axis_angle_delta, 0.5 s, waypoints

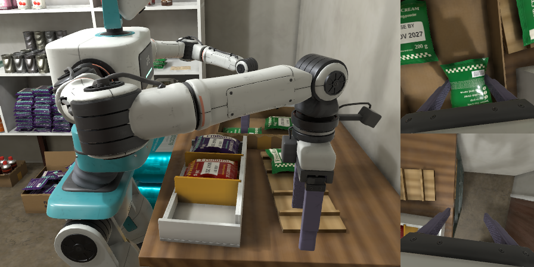R 470 -420 168, 0 0 -100, -12 -99 0, 102. L 446 290 19, 0 0 -100, -17 -99 0, 100. Base. Camera 307 -918 560, -2 91 -40, 100 1 -3

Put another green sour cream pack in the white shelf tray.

right position: -2.6 3.1 0.1; rotation: 0.74 0.36 -0.57 19.8; gripper: 10.9
left position: -0.1 -0.6 8.5; rotation: -0.81 -0.42 -0.41 1.2; gripper: 9.8
base: 0.0 0.0 0.0
